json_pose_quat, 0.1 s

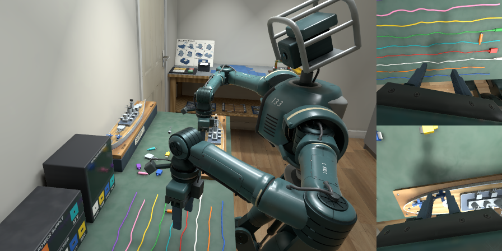R 362 -151 89, 0 -1 -100, 7 -100 1, 31. L 380 381 152, 1 0 -100, -29 -96 0, 59. Base. Camera 322 923 655, 9 -90 -42, -99 -11 3
{"right": {"position": [0.362, -0.151, 0.089], "rotation": [0.005, 0.999, 0.034, 0.000], "gripper": 0.031}, "left": {"position": [0.380, 0.381, 0.152], "rotation": [0.001, -0.989, 0.147, -0.005], "gripper": 0.059}, "base": [0.000, 0.000, 0.000]}

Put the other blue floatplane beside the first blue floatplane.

{"right": {"position": [0.319, -0.107, 0.089], "rotation": [0.002, 1.000, 0.013, -0.003], "gripper": 0.026}}
